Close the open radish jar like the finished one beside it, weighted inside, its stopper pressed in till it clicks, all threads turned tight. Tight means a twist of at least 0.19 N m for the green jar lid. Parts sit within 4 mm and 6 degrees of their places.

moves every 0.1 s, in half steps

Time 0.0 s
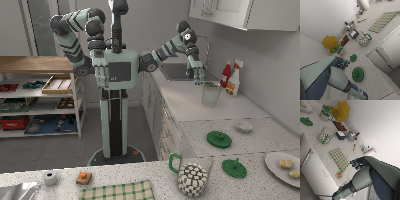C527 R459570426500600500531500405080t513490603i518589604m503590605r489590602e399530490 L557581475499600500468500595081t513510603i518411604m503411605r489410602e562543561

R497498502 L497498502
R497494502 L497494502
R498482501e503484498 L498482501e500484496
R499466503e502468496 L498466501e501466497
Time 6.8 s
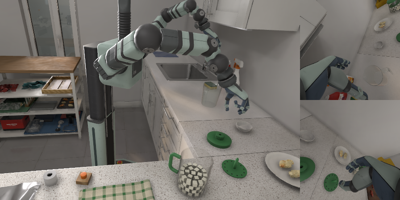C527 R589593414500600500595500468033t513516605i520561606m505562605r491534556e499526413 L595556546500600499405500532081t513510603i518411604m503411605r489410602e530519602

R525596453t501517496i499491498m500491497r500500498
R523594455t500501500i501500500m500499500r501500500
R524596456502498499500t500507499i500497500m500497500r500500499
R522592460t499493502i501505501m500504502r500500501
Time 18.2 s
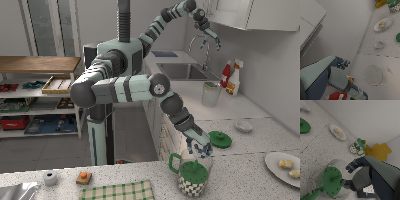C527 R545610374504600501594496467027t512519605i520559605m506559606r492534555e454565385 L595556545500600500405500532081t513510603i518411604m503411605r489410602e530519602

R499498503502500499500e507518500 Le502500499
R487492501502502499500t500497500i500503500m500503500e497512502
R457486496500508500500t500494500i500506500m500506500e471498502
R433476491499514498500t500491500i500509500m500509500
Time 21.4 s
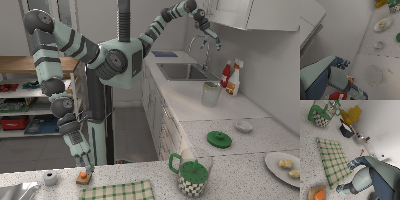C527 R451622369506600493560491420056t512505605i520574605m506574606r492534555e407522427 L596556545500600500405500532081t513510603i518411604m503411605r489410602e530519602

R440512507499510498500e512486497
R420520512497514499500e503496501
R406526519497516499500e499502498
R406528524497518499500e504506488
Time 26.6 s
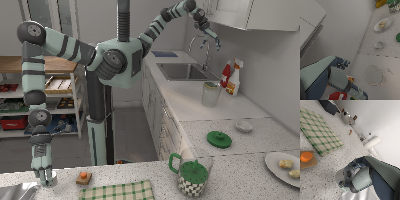C527 R423634365503599489531489405034t512514604i520561605m505560605r492536547e400530429 L595556545500600500405500532081t513510603i518411604m503411605r489410602e530518602

R578432463500518500500
R587434476500512500500
R592438492500506500500
R598442502t501529492
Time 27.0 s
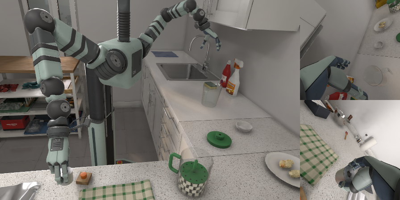C527 R443619357502599489519489402034t512514604i520561605m505560605r492536547e411520424 L595556545500600500405500532081t513510603i518411604m503411605r489410602e530518602

R598448509499498498500
R601454514499492498500e532484487
R603460520499486498500e510508482
R604464522499480498500e495530473
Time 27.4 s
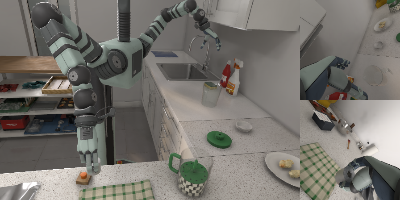C527 R465610359502599489524489404034t511514604i520561605m505560605r492536547e417517421 L595556545500600500405500532081t513510603i518411604m503411605r489410602e530518602

R605466524499474498500e492544460
R602470523500472500500e506540454
R605476524500468500500e525526453
R607480527499464498500e539518457
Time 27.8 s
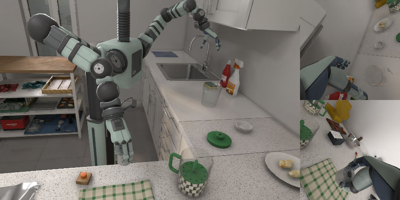C527 R488605364505599490544489411034t511514604i520561605m505560605r492536547e419524411 L595556545500600500405500532081t513510603i518411604m503411605r489410602e530518602

R607484527499462498500e543518456
R600488524499464498500e539538449
R578490519499472498500e517600433
R556492514499480498500e508636431
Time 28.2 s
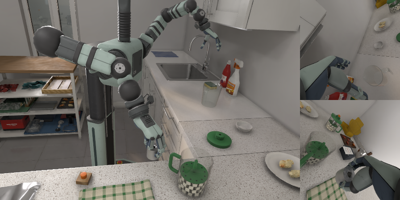C527 R509603368507599491564489424034t511514604i520561605m505560605r492536547e425536400 L596556545500600500405500532081t513510603i518411604m503411605r489410602e530519602

R551492513499480498500t503529492e526620444
R550494511500482500500e541586460
R569496516500476500500
R594498521500468500500
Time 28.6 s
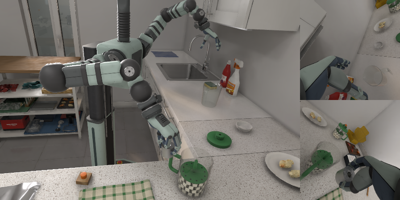C527 R519603370509599492573488433034t511514604i520561605m505560605r492536547e434558390 L595556545500600500405500532081t513510603i518411604m503411605r489410602e530519602

R603500520499464498500e593574472
R596502517499464498500e584544483
R573502515499468498500e564520493
R551498513499476498500e545508496
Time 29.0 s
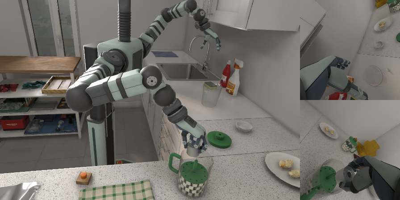C527 R543604374510599495589488457034t511514604i520561605m505560605r492536547e451569386 L596556545500600500405500532081t513510603i518411604m503411605r489410602e530518602

R526498507499488498500t504529492m501487496e528504499
R508496505499496498500e512504500
Re504500500
R497496502
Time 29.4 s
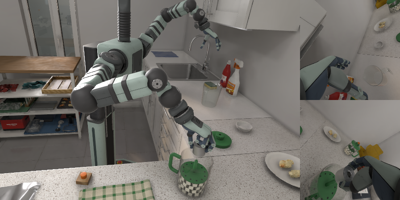C527 R546604374511599495592488462034t512514605i520561605m506561605r492536547e454569385 L595556545500600500405500532081t513510603i518411604m503411605r489410602e530518602

hold
hold
hold
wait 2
R497514499
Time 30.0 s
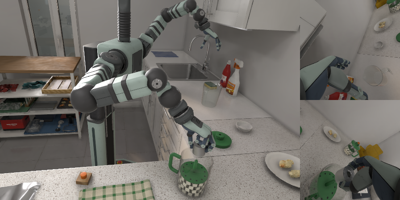C527 R546604374511599495592488462034t512514605i520561605m506561605r492536547e453569385 L595556545500600500405500532081t513510603i518411604m503411605r489410602e530518602

R495532496
R494536499e490496499
R496528500e493494500
R497524502500500500500t505529491
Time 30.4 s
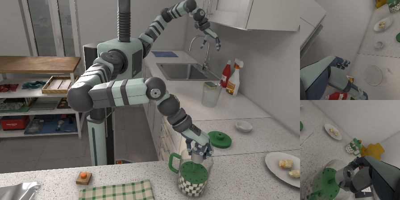C527 R546611373511599495592488462034t512514605i520561605m506561605r492536547e451568386 L595556545500600500405500532081t513510603i518411604m503411605r489410602e530519602

R498530504
R499542506
R499548506
R498544504
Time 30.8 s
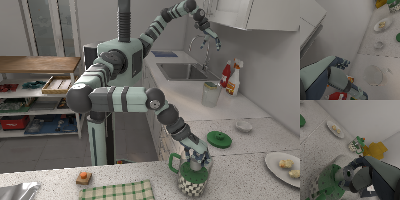C527 R546621374511599495592488462034t514514604i520562605m506560605r492536547e450570386 L595556545500600500405500532081t513510603i518411604m503411605r489410602e530519602

R498534504
R498518504
hold
hold
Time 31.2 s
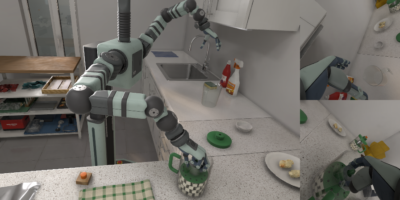C527 R546626374511599496592488462034t514515604i520562605m506561606r492536547e450571386 L595556545500600500405500532081t513510603i518411604m503411605r489410602e530519602

Rt502528491i498484496m499486495
R498500501t501522495i498488498m499489497
R498498501t500508499i499496499m500496499
R498494501t501500500i500501500m501500500
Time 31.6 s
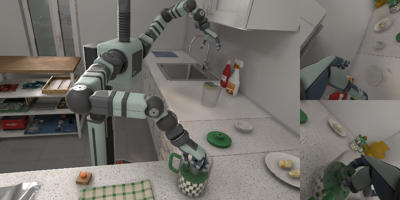C527 R546626374511599496592488462035t513514604i520563605m506561606r492536547e450571386 L595556545500600500405500532081t513510603i518411604m503411605r489410602e530519602

Rt500499500m501501500
R497494502i500501500
Rt500500499m500501500
R495494503t500498500i500503500m500503500
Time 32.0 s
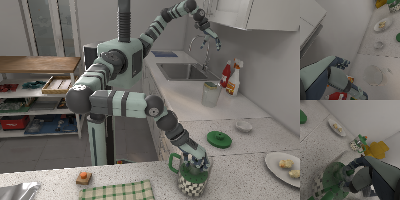C527 R546625374511599496592488462038t514512604i520564605m507563606r492536547e449570386 L595556545500600500405500532081t513510603i518411604m503411605r489410602e530519602

R495476503t500495500i500506500m499507499r500499503
R496456505t499497500i500507500m499507499r500498505
R498442504t499499500i500504500m499503499r500498506
R500438504t499501500i500499500r500499505
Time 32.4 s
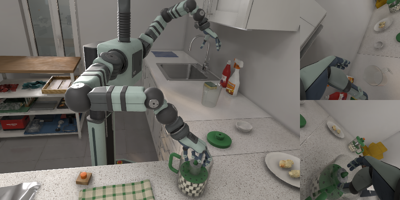C527 R545618374511599495592488462048t513509604i520571605m506569605r492534551e449569386 L595556545500600500405500532081t513510603i518411604m503411605r489410602e530519602

R507446512i500497500r500500504
R515462524499500503500t500498500i500501500m500502500
R534480547499498503500t500494500i500505500m500506500
R552494571502498503500r500500501
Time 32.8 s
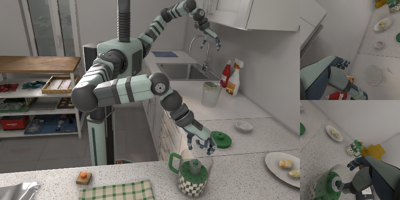C527 R549609379510599496592489463050t513508604i520571605m506571605r492534555e456568385 L595556545500600500405500532081t513510603i518411604m503411605r489410602e530519602

R561506585502498503500
R564514590500498504500
R563520593500498504500e593498517
R563522593502498503500e593492524
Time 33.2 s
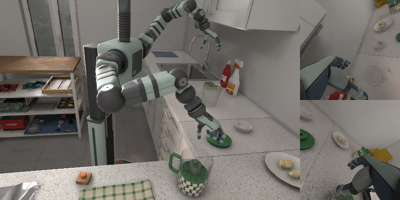C527 R563612398507600497593493464057t513504604i520574605m506575605r492534555e475569388 L595556545500600500405500532081t513510603i518411604m503411605r489410602e530518602

R563524588502498503500e592490530
R563526588500496504500e593488536
R562526586e589490543
R561528589502498503500e588502553
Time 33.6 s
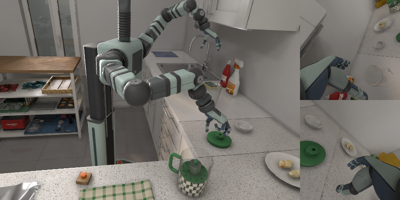C527 R577618417504600498594495466057t513504604i520574605m506575605r492534555e495566395 L595556545500600500405500532081t513510603i518411604m503411605r489410602e530519602

R562528586502498503500e586510557
R561528585502498503500e578512564
R558532584502498503500
R554526577501498502500
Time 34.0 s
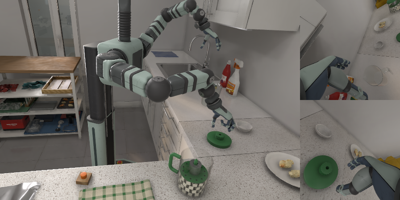C527 R590624433501600499594499467057t513504604i520574605m506575605r492534555e512568409 L595556545500600500405500532081t513510603i518411604m503411605r489410602e530518602

R537520555499498503500
R522510536
R508504516
R500502504
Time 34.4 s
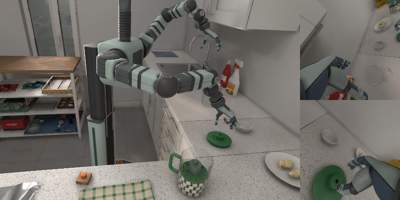C527 R598628444500600499595500468057t513504604i520574605m506575605r492534555e519569418 L595556546500600499405500532081t513510603i518411604m503411605r489410602e530518602

hold
hold
hold
hold
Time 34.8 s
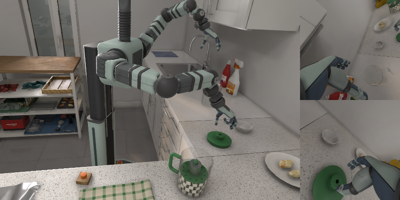C527 R598628444500600499595500468057t513504604i520574605m506575605r492534555e519569418 L595556546500600499405500532081t513510603i518411604m503411605r489410602e530518602

hold
R496498498
R495498496
hold
hold
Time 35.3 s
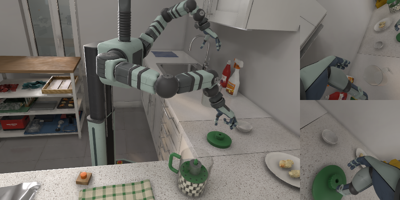C527 R598628444500600499595500468057t513504604i520574605m506575605r492534555e518569418 L595556546500600499405500532081t513510603i518411604m503411605r489410602e530518602

hold
R491516494
R485536488
R485550488e490536492
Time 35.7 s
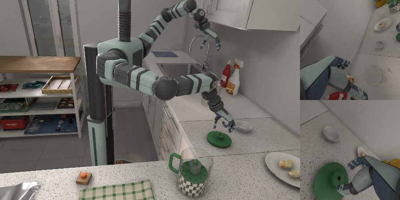C527 R596633443500600499595500468057t513504604i520574605m506575605r492534555e517571417 L595556546500600499405500532081t513510603i518411604m503411605r489410602e530518602

R493552493t500503500i500498500m500498500
R496546498t500506500i500495500m500495500
R497532499t500506500i500495500
R497518499t500506500i500495500m500495500
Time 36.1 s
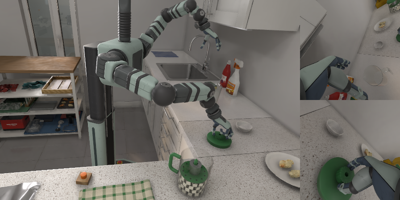C527 R596642442500600499595500468048t513509604i520570605m505570605r492534555e516577416 L595556546500600499405500532081t513510603i518411604m503411605r489410602e530519602

R497506499t500505500i500495500m500495500
Rt500504500i500495500m500495500
Rt500504500i500495500m500495500
Rt500504500i500495500m500495500
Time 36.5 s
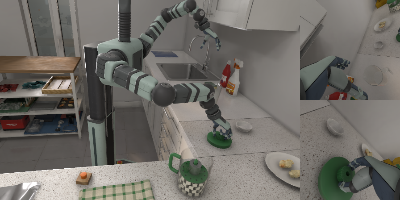C527 R596643442500600499595500468038t513513604i520564605m505564605r492534555e516577416 L595556546500600499405500532081t513510603i518411604m503411605r489410602e530519602

Rt500499500i500499500m500495500
Rm500495500
Rt500507499i500496499m500498499
Rt502522496i499490498m500493498r500500498
Rt502528493i499487498m499491497
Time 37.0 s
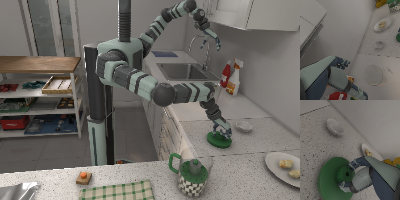C527 R596643442500600499595500468035t513514604i520563605m505561605r492534555e516577416 L595556546500600499405500532081t513510603i518411604m503411605r489410602e530519602

R497494499502498499500t502525494m499490497r500500497
R494478499502490499500t502525493i498485497m500488496
R491460494500480500500t502525493r500500498
R482444478500462500500t502526492i498484496m500488496r500500498
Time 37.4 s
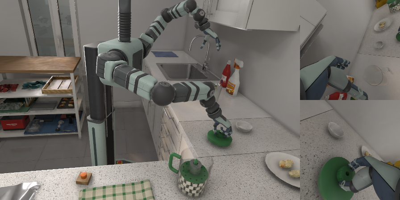C527 R595639442500600500597500475033t513516604i520563606m505561605r492534552e515575414 L595556546500600499405500532081t513510603i518411604m503411605r489410602e530519602

R473434465500444500500t502527492r500500498
R466434453500434500500t503530490i498483495m499486495r500500498e444472441
R461438449502432499500t503533488i498481495m499484494r500500498
R460444447502434499500t504534487r500500498
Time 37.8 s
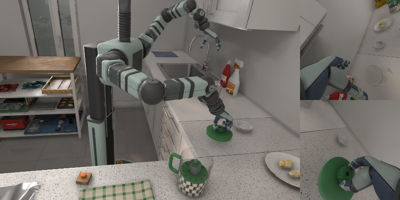C527 R589625433500600500598500521033t513516604i520563605m505561605r492534550e503568402 L595556545500600499405500532081t513510603i518411604m503411605r489410602e530519602

R459444446500434500500r500501498
R456448445500432500500t503534487
R456452445500432500500
R455454443500432500500
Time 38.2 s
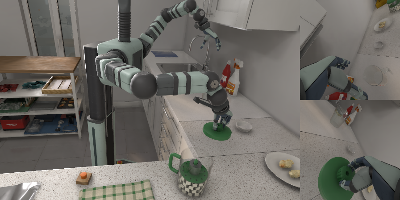C527 R580615421500600500576500565033t513516604i520563605m504561605r492535548e498560398 L595556545500600499405500532081t513510603i518411604m503411605r489410602e530519602

R453458444501434502500i498480494r500501499
R461466454500444500500
R471474466500458500500e549464547
R473478472500464500500
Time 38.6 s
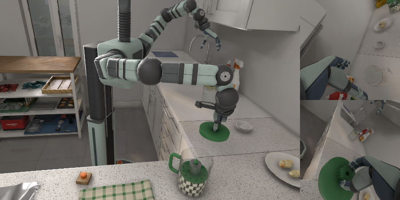C527 R572607410500600501544500590032t513516604i520563605m504561605r492536547e504550404 L595556545500600500405500532081t513510603i518411604m503411605r489410602e530519602

R475478471500464500500
R471478466499462498500e528468544
R467478462500458500500e510474524
R459482457499456503500e506484513
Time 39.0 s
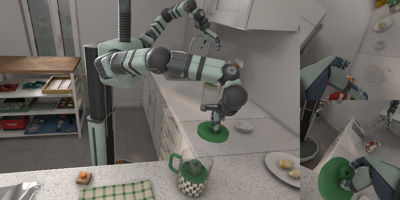C527 R567603403501600501516499599032t513516604i520563605m504561605r492536547e509543412 L595556546500600499405500532081t513510603i518411604m503411605r489410602e530519602

R451482445499446503500e504496507
R447484439500438500500e504508500
R446490437500436500500e502522492
R452496443498442501500e500530486
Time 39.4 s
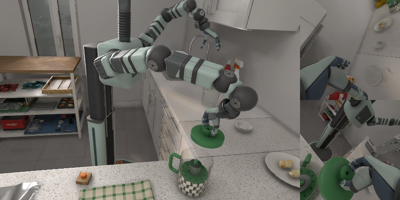C527 R557599390500600501473499596032t513516604i520563605m504561605r492536547e509542412 L595556545500600499405500532081t513510603i518411604m503411605r489410602e530518602

R462502455498456501500e500534486
R473504472500472500500e503530489
R485502488500486500500
hold
